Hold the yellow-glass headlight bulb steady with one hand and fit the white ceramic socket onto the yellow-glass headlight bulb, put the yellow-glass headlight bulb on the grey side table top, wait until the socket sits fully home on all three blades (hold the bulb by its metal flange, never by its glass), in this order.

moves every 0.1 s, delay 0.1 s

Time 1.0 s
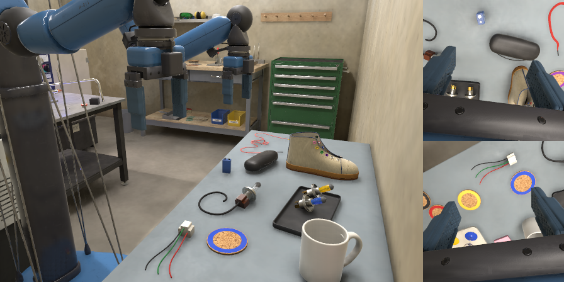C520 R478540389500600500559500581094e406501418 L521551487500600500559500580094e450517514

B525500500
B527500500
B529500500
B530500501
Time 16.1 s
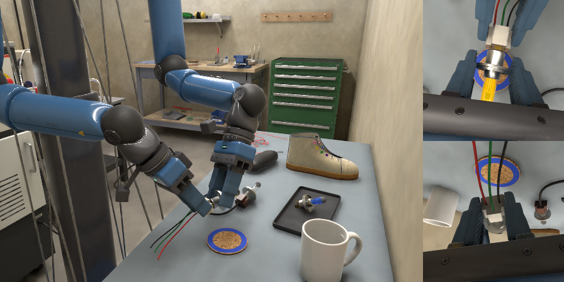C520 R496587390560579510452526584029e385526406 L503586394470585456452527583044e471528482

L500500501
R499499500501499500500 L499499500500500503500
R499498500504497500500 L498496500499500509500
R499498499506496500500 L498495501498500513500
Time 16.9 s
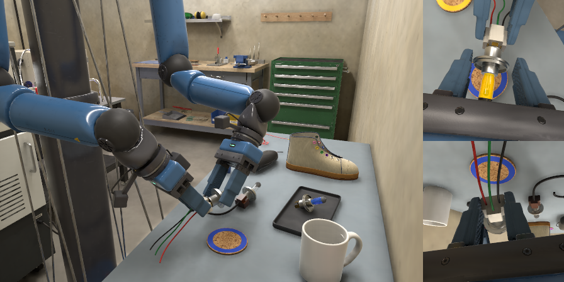C520 R495586390559578522445518582029e388526407 L502584395453574453446518582054e475527480

R498498500506495500500 L498495501497498514500
R498498500506495500500 L499495501496498514500
R499498500505495500500 L499496502496498513500
R499498500505495500500 L499496501496497513500
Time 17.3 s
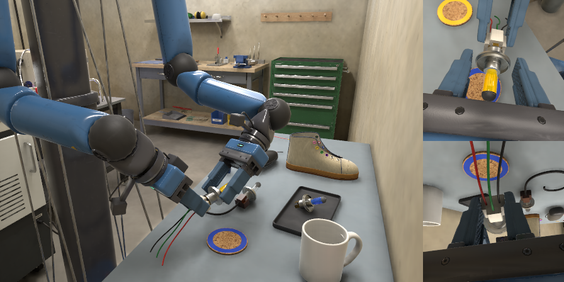C520 R494585390557575533439511579029e391527407 L502582396439560448441510580054e479526477

R499498500506495500500 L499495501495497513500
R498498500506495500500 L498496502495497513500
R498498500506495500500 L498496502495496513500
R499498500505496500500 L499497501496497510500
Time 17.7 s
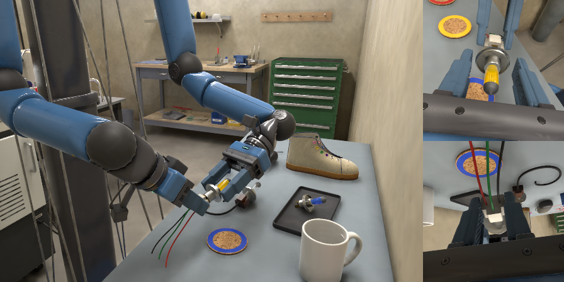C520 R493584390554572544433505574029e395527406 L501580396431543441436503577054e482526476

hold
hold
R500499500
hold
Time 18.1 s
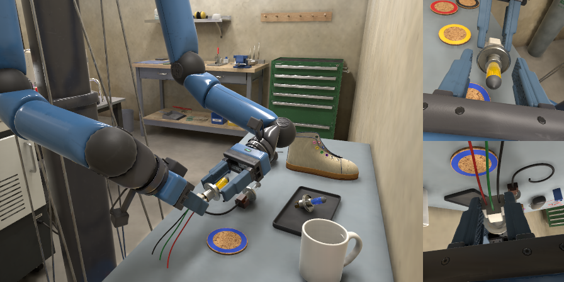C520 R493584390552569549431501572029e397528405 L501579397430534438434500575054e484525476

hold
L499500500
L499501499500500501478
hold
hold
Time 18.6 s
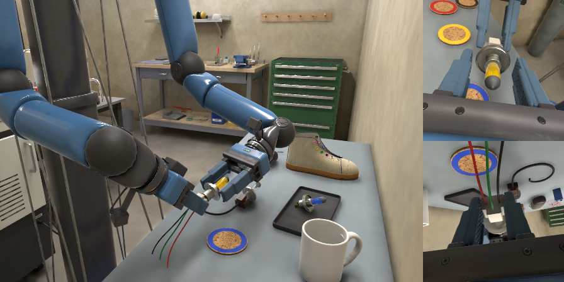C520 R493584390553570549431501572029e397528405 L501580396429534438434500575054e484525475

hold
hold
hold
hold
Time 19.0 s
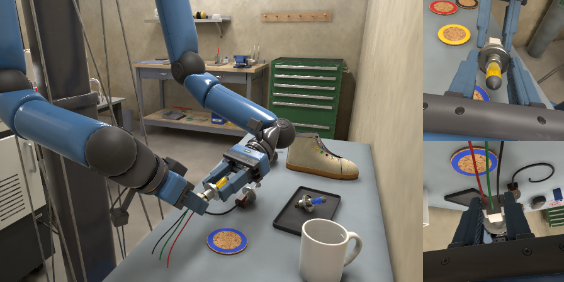C520 R493584390552570549431501572029e397528405 L501580396429534438434500575040e484525475

hold
R502499501500500499500 L500500500500500500490
R504497503501500498500
R506496505
R507495507501501499500
R507494507503505500500
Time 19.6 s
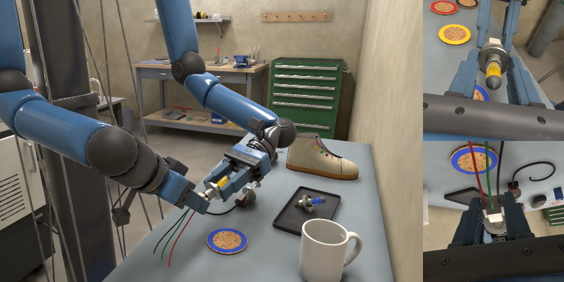C520 R494584390553569549431502572029e397528405 L501579397429534438434500575040e484525475

R507495507504508500500
R507495507502500498500
R506495506499491496500
R506496505501498497500
